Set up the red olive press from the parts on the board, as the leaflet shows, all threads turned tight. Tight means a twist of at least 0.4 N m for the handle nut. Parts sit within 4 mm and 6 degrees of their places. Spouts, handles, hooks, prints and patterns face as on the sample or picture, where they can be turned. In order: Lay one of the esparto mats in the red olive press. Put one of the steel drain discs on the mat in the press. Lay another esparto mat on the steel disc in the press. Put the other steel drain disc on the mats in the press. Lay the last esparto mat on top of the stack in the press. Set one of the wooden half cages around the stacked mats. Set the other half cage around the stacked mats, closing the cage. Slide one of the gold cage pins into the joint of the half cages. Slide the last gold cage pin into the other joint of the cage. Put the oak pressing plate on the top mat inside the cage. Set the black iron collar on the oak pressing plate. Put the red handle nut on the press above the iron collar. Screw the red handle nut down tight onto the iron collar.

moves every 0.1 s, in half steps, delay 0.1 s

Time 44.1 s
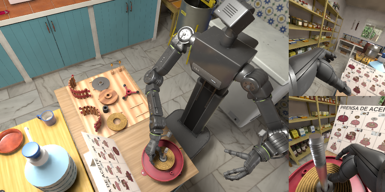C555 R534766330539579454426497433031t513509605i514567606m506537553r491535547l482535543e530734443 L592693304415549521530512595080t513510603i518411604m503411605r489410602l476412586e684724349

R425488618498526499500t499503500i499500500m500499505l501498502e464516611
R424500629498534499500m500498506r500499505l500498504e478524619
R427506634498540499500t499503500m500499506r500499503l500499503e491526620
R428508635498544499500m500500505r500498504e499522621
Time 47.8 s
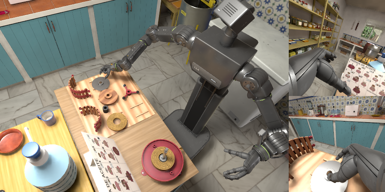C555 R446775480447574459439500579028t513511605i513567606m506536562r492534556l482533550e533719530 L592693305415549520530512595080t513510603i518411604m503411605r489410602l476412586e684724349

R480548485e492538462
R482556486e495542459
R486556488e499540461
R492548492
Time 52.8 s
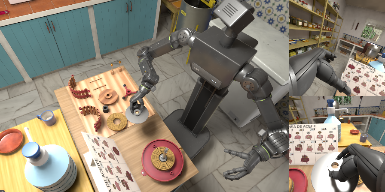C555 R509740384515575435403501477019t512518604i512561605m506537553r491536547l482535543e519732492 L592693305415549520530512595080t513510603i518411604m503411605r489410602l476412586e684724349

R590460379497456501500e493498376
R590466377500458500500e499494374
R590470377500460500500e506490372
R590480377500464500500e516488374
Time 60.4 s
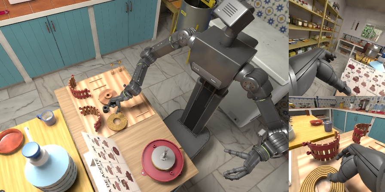C555 R469774408480579442408505539028t513511604i513567605m506536562r491534555l482533550e525737496 L592693305415549521530512595080t513510603i518411604m503411605r489410602l476412586e684724349

R498500504500502500500
R501500503
hold
R502500501t500497500i500503500
R498508495
R495520487i500503500
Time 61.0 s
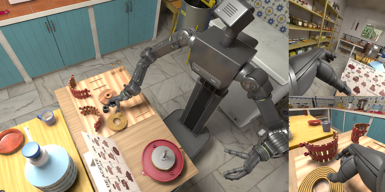C555 R468774408479579442409505541028t513511604i513567605m506536562r491534555l482533550e525737495 L592693305415549521530512595080t513510603i518411604m503411605r489410602l476412586e684724349

R491536479
R489550474e504514460
R490558476e505514461
R492558482
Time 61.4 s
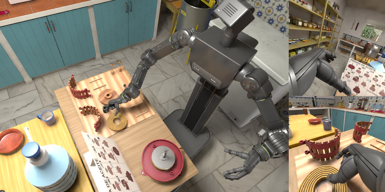C555 R467779405479579442409505541032t513509604i513570605m506536562r491534555l482533550e526739491 L592693305415549520530512595080t513510603i518411604m503411605r489410602l476412586e684724349

R496548490
R500538494
R501524498
hold
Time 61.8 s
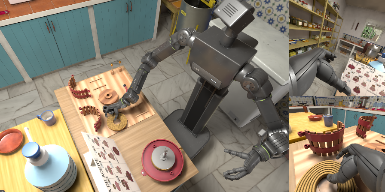C555 R466788403479579442409505541032t513509604i513570605m506536562r491534555l482533550e527741487 L592693305415549521530512595080t513510603i518411604m503411605r489410602l476412586e684724349

hold
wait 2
Rt500504500i500497500
Rt500506500i500495500
Ri500495500
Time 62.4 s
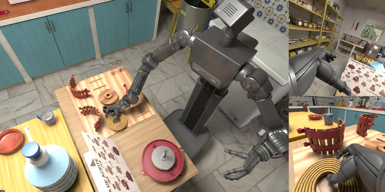C555 R466789402479579442409505541031t513509604i513569605m506536562r491534555l482533550e528741486 L592693305415549521530512595080t513510603i518411604m503411605r489410602l476412586e684724349

Rt500505500i500495500
Rt500504500i500495500
Rt499500500i500499500
Rt500506499i500494499
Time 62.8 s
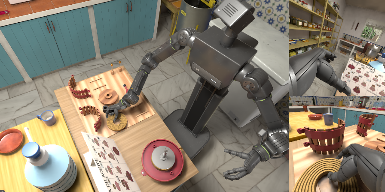C555 R466789402479579442409505541024t513514604i513564605m506536562r491534555l482533550e528741486 L592693305415549521530512595080t513510603i518411604m503411605r489410602l476412586e684724349

Rt501512498i501489498m500500498r500500497l500500498
R501496503t501515497i501486497m500500497
R499482502
R503464499500498500500t501515497i502485497m500500497r500500498l501500498
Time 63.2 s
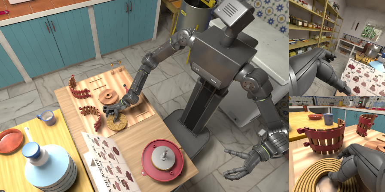C555 R466789402479579442409505541022t513515604i512563605m506536560r491534553l482533548e528741486 L592693305415549521530512595080t513510603i518411604m503411605r489410602l476412586e684724349

R514444488500490500500m500500497r500500498
R529430473500480500500r500500498l501501498
R542428457500468500500m500500497r500500498l500500498e475478509
R553432446500458500500e472476506
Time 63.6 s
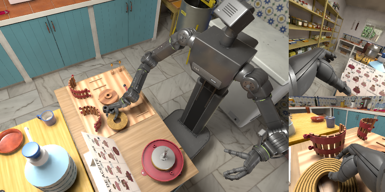C555 R468782401481579441407505537022t512515604i513563605m506536557r491534551l483533546e526740488 L592693305415549521530512595080t513510603i518411604m503411605r489410602l476412586e684724349

R559436438500452500500t502515497m500500497r500501498l500500498e472476499
R562438435500450500500e474476494
R563438433498450499500e473476487
R565440434498450499500m500501499r500501498l500501499
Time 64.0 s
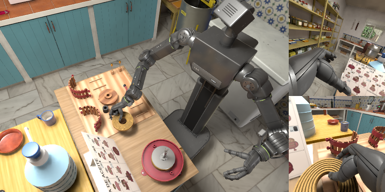C555 R477772391495579439401505514022t512515604i513563605m506536554r492535549l482533544e522736488 L592693305415549521530512595080t513510603i518411604m503411605r489410602l476412586e684724349

R565440434498448499500
R563440433498448499500
R563440433498448499500
R563440433500450500500
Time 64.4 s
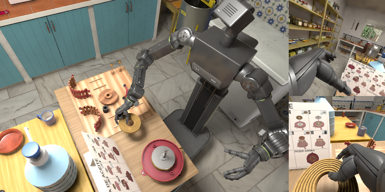C555 R487763380512579440401505487022t512515604i513563605m506537553r492536547l482534543e518733485 L592693305415549521530512595080t513510603i518411604m503411605r489410602l476412586e684724349

R565438432500450500500
R565438432500450500500e472466447
R565438432498448499500
R563438431498448499500
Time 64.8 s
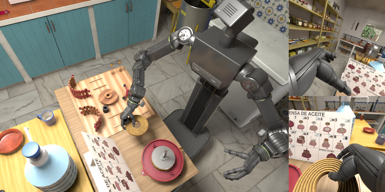C555 R498753369528579445408505460022t512515604i513563605m506537553r492536547l482534543e514729478 L592693305415549520530512595080t513510603i518411604m503411605r489410602l476412586e684724349

R563438431499448497500t503516497l500501500
R564438429500450500500
R564440429500450500500
R567442428500450500500
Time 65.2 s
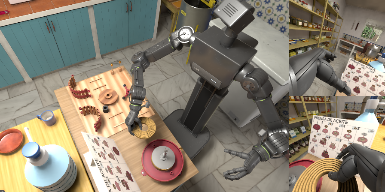C555 R508744358542579455423505436022t513515604i513563605m506537553r492536547l482535543e511723467 L592693305415549520530512595080t513510603i518411604m503411605r489410602l476412586e684724349

R571446423498450499500
R578454418498452499500
R587466411498454499500
R592478404500456500500
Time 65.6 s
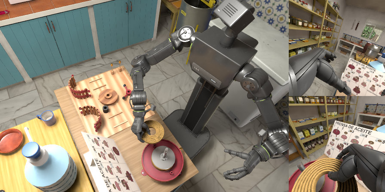C555 R520736346553579469443505418022t513515604i513563605m506537553r492536547l481535543e511718453 L592693304415549520530512595080t513510603i518411604m503411605r489410602l476412586e684724349

R591490406500462500500
R586500414500470500500
R569504433500478500500
R550504454498486499500
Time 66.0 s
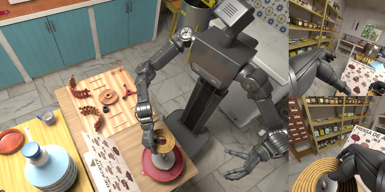C555 R534734331559579481463506407022t513515604i513563605m506537553r492536547l481535543e519713435 L592693304415549520530512595080t513510603i518411604m503411605r489410602l476412586e684724350

R528502475498492499500
hold
hold
hold
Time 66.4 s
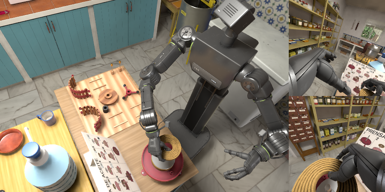C555 R540735325560578485469505405022t513515604i513563605m506537553r492536547l481535543e524712428 L592693304415549521530512595080t513510603i518411604m503411605r489410602l476412586e684724349

hold
R499514502500500504500
R498534499501500507500
R497564501501500507500e512514496
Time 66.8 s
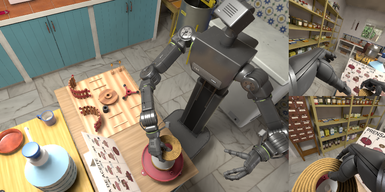C555 R540736324559579485469505405022t513515604i513563605m506537553r492536547l481535543e524712428 L592693304415549521530512595080t513510603i518411604m503411605r489410602l476412586e684724349

R499588502e518526499
R498608504e527534498
R500618504499500502500e534540497
R502608505495500502500e532540501
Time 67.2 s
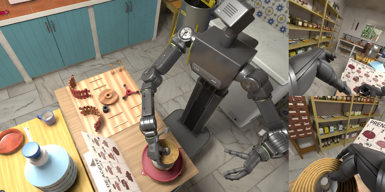C555 R540750324558580486469505405022t513515604i513563605m506537553r492536547l481535543e526716428 L592693304415549521530512595080t513510603i518411604m503411605r489410602l476412586e684724349

R505590509491500505500e526538506
R504568510488502504500
R504548512488502504500
R502528510
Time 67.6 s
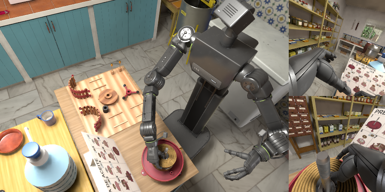C555 R541764324556581482469500405022t513515604i513563605m506537553r492536547l481535543e531722429 L592693304415549521530512595080t513510603i518411604m503411605r489410602l476412586e684724349

R501514507495500502500
R502504505
hold
hold
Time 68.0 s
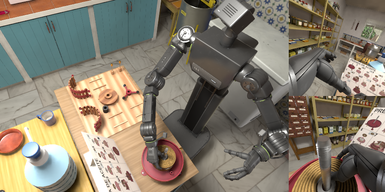C555 R541767325555581479469497405022t513516604i513563605m506537553r492536547l481535543e531725430 L592693304415549521530512595080t513510603i518411604m503411605r489410602l476412586e684724349

hold
R501498503t501507499i501492499
R502498501t500499500i500499500
R502498501i500501500
Rt500498500i500501500
Rt500498500i500502500
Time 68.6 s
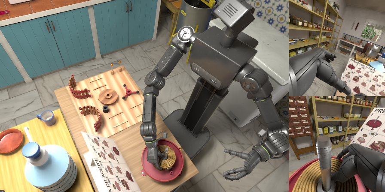C555 R541767325555581479469497405024t513515604i513565605m506537553r492536547l481535543e532724430 L592693304415549521530512595080t513510603i518411604m503411605r489410602l476412586e684724349

Rt501497500
Ri500501500
Rt501497500
R500496504t501496500i500499500
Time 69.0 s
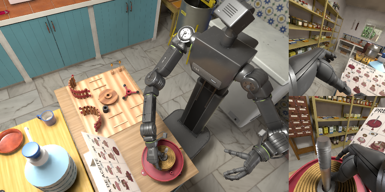C555 R541767325555581480469497405025t513514604i513567605m506537553r492536547l481535543e532724430 L592693304415549521530512595080t513510603i518411604m503411605r489410602l476412586e684724349

R498484504
R493470506t501495500
R476454512
R457446521
R441452536499500502500t500499500i500501500m500499503r500499502l500500501
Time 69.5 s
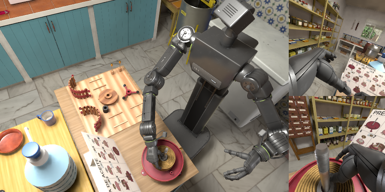C555 R539764325555581479469497405028t513511604i513566605m506537553r492536547l481535543e530724431 L592693304415549521530512595080t513510603i518411604m503411605r489410602l476412586e684724349

R437464547500500504500t500501500m500499506r500498505l501498504
R446478547t499502500m500499506r500500504l500499503
R460486539m500500505r500500502l501498505
R477492525499500502500m499500504r500500502
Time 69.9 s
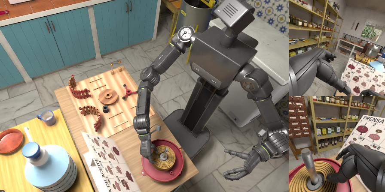C555 R530758331554582479469496405028t513510604i513566605m506536558r492534551l482534546e524722436 L592693304415549521530512595080t513510603i518411604m503411605r489410602l476412586e684724349

R489496515
Rr500500502
Rm500501501r500500502l500500501
Rl500500501
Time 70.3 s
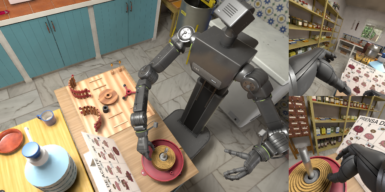C555 R527757334553582479469496405027t513511604i513567605m505536562r492534553l482533549e522722439 L592693304415549521530512595080t513510603i518411604m503411605r489410602l476412586e684724349

hold
Ri500501500r500500501
Rt500498501i500504501m500500504
Rt500491501i502511501m499503519
Rt500484500i504516500m499522536
Rt500482498i505515499m500544537
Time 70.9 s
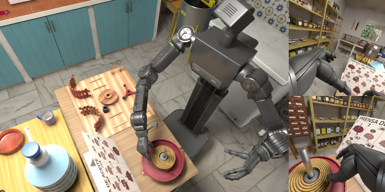C555 R527757334553582479469496405033t512509605i513571606m505536568r492534555l482533550e522723439 L592693304415549521530512595080t513510603i518411604m503411605r489410602l476412586e684724349

Rt500486498i504510499m501547523r500499501
Ri503506499m501531507
Ri502503499m501516500
hold
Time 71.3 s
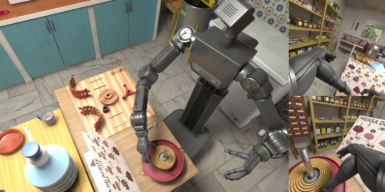C555 R527757334553582479469496405081t512490603i519588605m505583606r492534556l482533550e522723439 L592693304415549521530512595080t513510603i518411604m503411605r489410602l476412586e684724349

hold
R493498517499502502500t500505501i500493501m500493500
R486498533500502504500t500510501i500488501m500488500
R473498560500502506500t500513501i500486501m500488500
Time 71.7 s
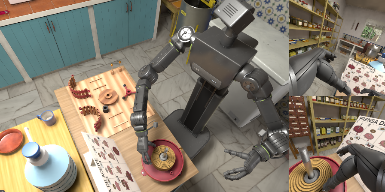C555 R527757334553582479469496405081t512490603i520587605m505588605r492533556l482533550e521723440 L592693304415549521530512595080t513510603i518411604m503411605r489410602l476412586e684724349

R463498584501502509500t500513500i500488500m500488500e461504579
R450498605500502511500t500512500i500489500m500488500
R442498617501504513500t500513500i500489500m500488500
R434498622500504515500t500513500i500489500m500488500
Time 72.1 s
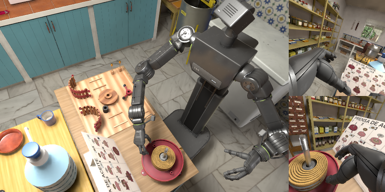C555 R521757345549585478468494406053t512506604i520570606m505572605r492533556l482533550e516724451 L592693304415549521530512595080t513510603i518411604m503411605r489410602l476412586e684724349

R428498621500504515500t500511500i500490500m500489500
R418498618500504515500t500508500i500494500m500495500
R412498613502504516500t500503500i500496500m500496500
R407498608502504516500t500499500m500499500
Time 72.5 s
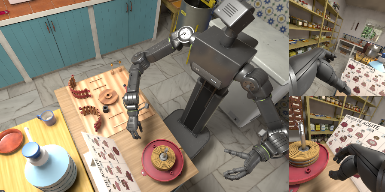C555 R510757363541588477466491406027t512519605i520558606m505559605r492533556l482533550e511723470 L592693305415549521530512595080t513510603i518411604m503411605r489410602l476412586e684724350

R401498602502502516500t501504499i500496499m500496499r500500499
R397498596500502515500t500502500i501500500m500499500
R391498591500504515500t500505499i500498499m500498499
R385498584499504517500t500500501i500502500m500501500e490470546
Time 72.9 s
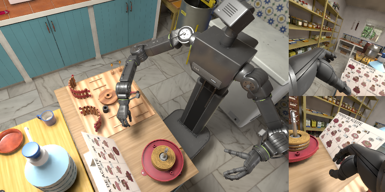C555 R494757380532592477465489407021t513522604i520555605m505556605r492533555l482533550e508719484 L592693305415549521530512595080t513510603i518411604m503411605r489410602l476412586e684724349

R383498579501504518500t500499500i500501500
R379496573501504518500m500501501
R377498570500504515500
R376498568500506515500
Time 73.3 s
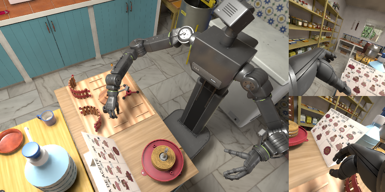C555 R475757392523594476464486408022t513522604i520556605m505557605r492533555l482533550e507715490 L592693305415549521530512595080t513510603i518411604m503411605r489410602l476412586e684724349

R378498568500506515500
R379498566501506518500
R381498567501504518500
R388498561500504515500
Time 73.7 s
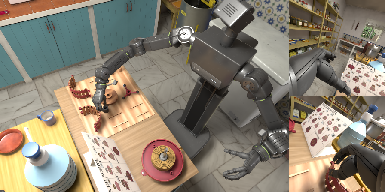C555 R455757403515596476463483409022t513522604i520556605m505557605r492533555l482533550e506714489 L592693305415549520530512595080t513510603i518411604m503411605r489410602l476412586e684724349

R399500555501504513500
R424500542500504511500
R446498530501502509500
R471498518
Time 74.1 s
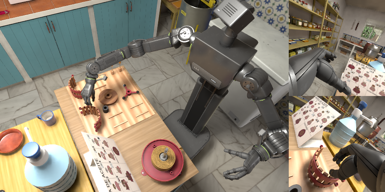C555 R438757412507597475463480410022t513522604i520556605m505557605r492533555l482533550e504712482 L592693305415549520530512595080t513510603i518411604m503411605r489410602l476412586e684724350

R485498509
R496498505
hold
hold
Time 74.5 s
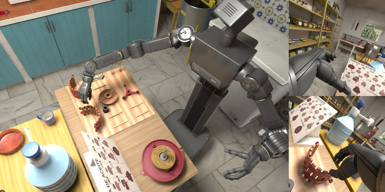C555 R433757414505597475463479410022t513522604i520556605m505557605r492533555l482533550e503710479 L592693305415549520530512595080t513510603i518411604m503411605r489410602l476412586e684724350

hold
hold
hold
R504498500
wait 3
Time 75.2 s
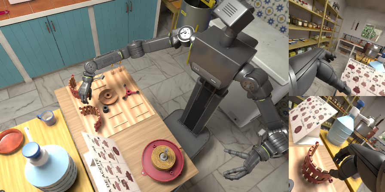C555 R434757414505597476463479410022t513522604i520556605m505557605r492533555l482533550e503710479 L592693305415549521530512595080t513510603i518411604m503411605r489410602l476412586e684724350

hold
R509508499
R517520496
R525538493
R530550491
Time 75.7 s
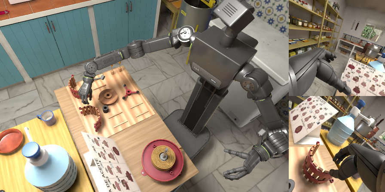C555 R434758413505597476463479410022t513522604i520556605m505557605r492533555l482533550e504711480 L592693305415549521530512595080t513510603i518411604m503411605r489410602l476412586e684724350

R527556492
R522556494
R517550496
R512540496
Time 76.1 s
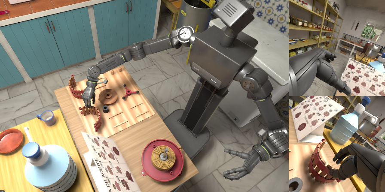C555 R438766412505597476463479410022t513522604i520556605m505557605r492533555l482533550e506716480 L592693305415549521530512595080t513510603i518411604m503411605r489410602l476412586e684724349

R506524500
R504512500
R504504502
hold
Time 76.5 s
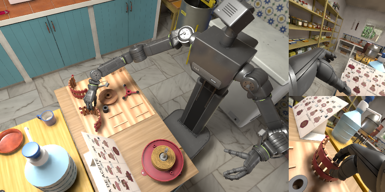C555 R439772411505597476463479410022t513522604i520556605m505557605r492533555l482533550e507718479 L592693305415549520530512595080t513510603i518411604m503411605r489410602l476412586e684724349

hold
hold
Rt500505500i500496500m500494500
hold
Ri500495500m500494500
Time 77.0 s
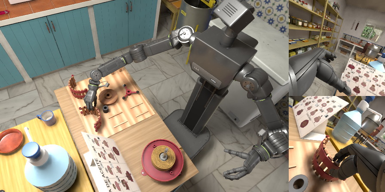C555 R440772411505597476463479410018t513524604i520555605m505554606r492533555l482533550e507718479 L592693305415549521530512595080t513510603i518411604m503411605r489410602l476412586e684724350

Rt500504500i500495500m500494499
Rt500503500i500495500m500494500
Rt500504500i500495500m500495500
Rt500499500i500495500m500500499
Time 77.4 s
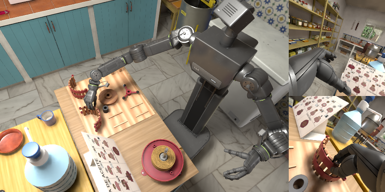C555 R440772411505597476463479410008t513528604i520549605m506548606r492533555l482533550e507718479 L592693305415549521530512595080t513510603i518411604m503411605r489410602l476412586e684724350

Rt500501500i500499500m500498499
Rt502517494i498493497m499491496l500500499
Rt504533483i496485492m498484491r500500498l500500498
Rt506541474i495480489m498479487l501500498
Ri497480489r500500497l501501498
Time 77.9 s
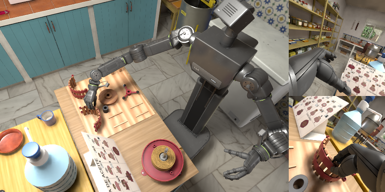C555 R440772412505597476463479410004t513529604i519547605m506546605r492533555l482533549e507718479 L592693305415549521530512595080t513510603i518411604m503411605r489410602l476412586e684724350

R502488501t506538475i497479489l501501498
R502472501m498479486r500500498l500500498
R506448502r500500498l500500498e491480531
R512420503e488470549
